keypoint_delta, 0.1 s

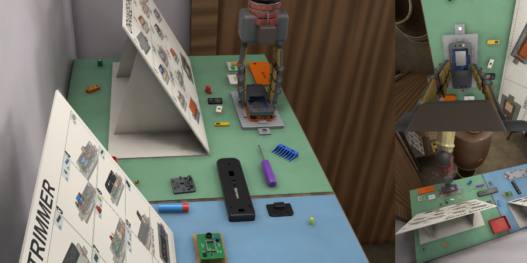R 140 569 1068, 1 100 0, -99 1 -11, 51. Base. Camera 1418, 1 53 85, 100 -2 0

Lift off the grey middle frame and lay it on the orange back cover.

R500494500490500499508500501 B500500500
